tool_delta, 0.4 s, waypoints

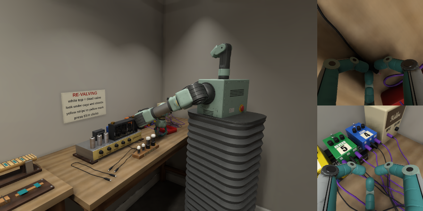R 73 350 1632, -22 54 82, 89 46 -7, 20, tips 0 -18 132, 16 9 132, -15 9 133. L 8 482 1293, -12 99 7, -64 -14 75, 13, tips 0 17 133, 12 -5 127, -10 -9 131. Base. Camera 482, 0 17 98, 100 -1 0

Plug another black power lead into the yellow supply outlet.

R500500500499500500500i499500500m500500500 L499500501500500500517t500504500i511491508m493498501 B500500500
